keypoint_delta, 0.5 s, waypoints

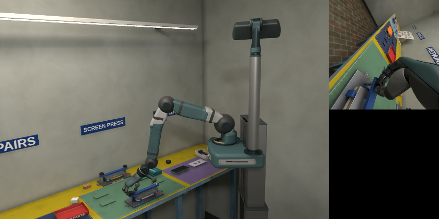R -237 790 1484, -19 91 37, -90 -1 -44, 23, tips 15 25 124, 21 64 125, 4 63 125. Base. Camera 871, -1 19 98, 100 4 0

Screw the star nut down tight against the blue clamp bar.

R483489565522520351546520405t503526491i499479492m500488495 B500500500
